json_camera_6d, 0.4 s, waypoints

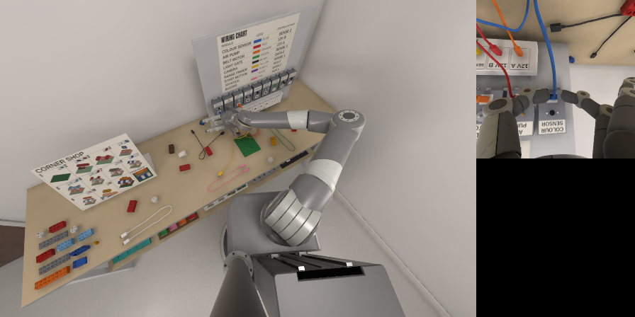R -97 -251 978, -49 -26 84, -82 48 -33, 18, tips 0 -22 158, 30 122 159, 0 19 160, -30 122 159. Base. Head -4 62. Camera 923, 0 -47 -88
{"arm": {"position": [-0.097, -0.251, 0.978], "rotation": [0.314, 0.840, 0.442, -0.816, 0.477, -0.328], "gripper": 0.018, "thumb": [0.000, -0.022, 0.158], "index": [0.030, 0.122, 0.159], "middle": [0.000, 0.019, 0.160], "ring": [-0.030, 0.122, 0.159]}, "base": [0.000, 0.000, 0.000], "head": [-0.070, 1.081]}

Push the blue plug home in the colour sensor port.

{"arm": {"position": [-0.097, -0.251, 0.978], "rotation": [0.314, 0.841, 0.442, -0.816, 0.477, -0.328], "gripper": 0.008, "thumb": [0.000, -0.018, 0.158], "index": [0.030, 0.125, 0.156], "middle": [0.000, 0.015, 0.160], "ring": [-0.030, 0.126, 0.156]}, "base": [0.000, 0.000, 0.000], "head": [-0.068, 1.081]}
